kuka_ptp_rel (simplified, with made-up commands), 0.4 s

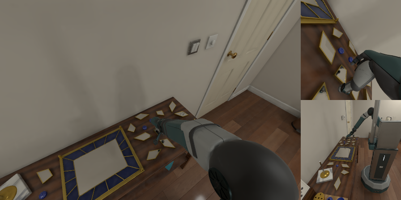R joints -72 33 110 -2 -26, 245 552 848, 28 1 -96, -3 100 0, 50, tips 15 2 124, 15 91 125, 6 44 74. Torso joints 561. Base. Head 57 46. Camera -17 242 1514, 38 59 -72, 84 -54 0

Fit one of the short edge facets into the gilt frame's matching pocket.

PTP_REL {A1 -0.28, A2 0.54, A3 -0.51, A4 0.20, A5 -0.24}
GRIP(50.2)
